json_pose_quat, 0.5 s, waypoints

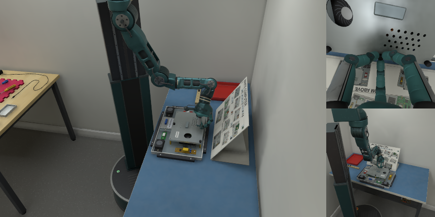R 285 318 71, 1 1 -100, -63 78 0, 9, tips 0 -13 152, 11 6 151, -11 7 152. Base. Camera 1258 -176 1043, -76 21 -62, 30 95 -5
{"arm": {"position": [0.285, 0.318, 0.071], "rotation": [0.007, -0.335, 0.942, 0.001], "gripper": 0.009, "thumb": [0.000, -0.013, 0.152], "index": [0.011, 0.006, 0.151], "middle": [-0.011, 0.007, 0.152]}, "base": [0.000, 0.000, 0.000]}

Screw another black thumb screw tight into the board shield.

{"arm": {"position": [0.286, 0.318, 0.070], "rotation": [0.000, -0.682, 0.731, 0.000], "gripper": 0.020, "thumb": [0.000, -0.019, 0.152], "index": [0.016, 0.009, 0.151], "middle": [-0.016, 0.009, 0.152]}}
